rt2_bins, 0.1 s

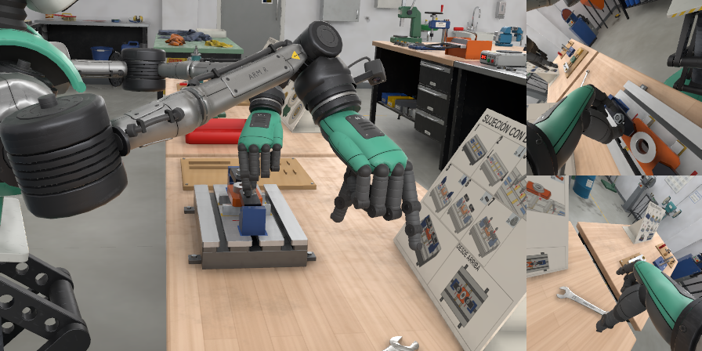R 442 -504 179, 1 -2 -100, 29 -96 2, 72, tips 15 -12 123, 15 105 124, 6 44 74, -10 40 66, -21 39 60. L 456 -84 104, 1 -1 -100, 53 85 -1, 17, tips 15 -25 124, 15 -69 125, 6 -43 74, -10 -40 66, -21 -39 60. Base. Camera 32 -1099 437, 39 88 -27, 92 -39 4

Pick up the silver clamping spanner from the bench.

0 128 128 125 128 128 128 67 128 129 128 128 125 129 128 128 128 128 128 128 128 128 128 128 128 128 128 128 128 211 128 128 128 128 128 128 128 128 128 128 128 128 128 128 128 128 128 128
